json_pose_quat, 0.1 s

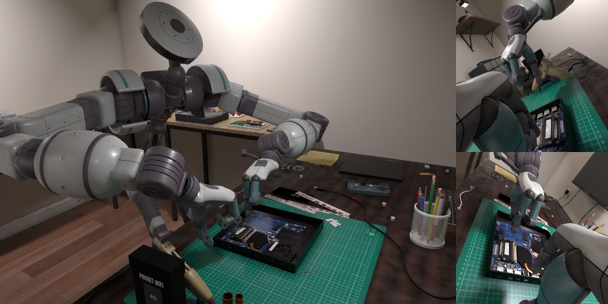R 719 -218 835, 2 14 -99, 7 99 15, 30, tips 21 23 153, 22 93 154, 9 55 93. L 652 -59 811, 23 -38 -90, -47 77 -44, 0, tips 29 -54 100, 26 -59 153, 8 -54 93. Base. Camera 1281 -627 1273, -75 59 -31, 62 78 -3
{"right": {"position": [0.719, -0.218, 0.835], "rotation": [0.007, 0.034, 0.997, 0.073], "gripper": 0.030, "thumb": [0.021, 0.023, 0.153], "index": [0.022, 0.093, 0.154], "middle": [0.009, 0.055, 0.093]}, "left": {"position": [0.652, -0.059, 0.811], "rotation": [0.059, -0.262, 0.938, -0.220], "gripper": 0.000, "thumb": [0.029, -0.054, 0.100], "index": [0.026, -0.059, 0.153], "middle": [0.008, -0.054, 0.093]}, "base": [0.000, 0.000, 0.000]}

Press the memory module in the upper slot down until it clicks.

{"right": {"position": [0.719, -0.217, 0.835], "rotation": [0.008, 0.034, 0.997, 0.071], "index": [0.021, 0.093, 0.154]}, "left": {"position": [0.659, -0.091, 0.804], "rotation": [0.057, -0.239, 0.941, -0.234], "thumb": [0.029, -0.055, 0.099], "index": [0.026, -0.060, 0.153], "middle": [0.008, -0.054, 0.094]}}
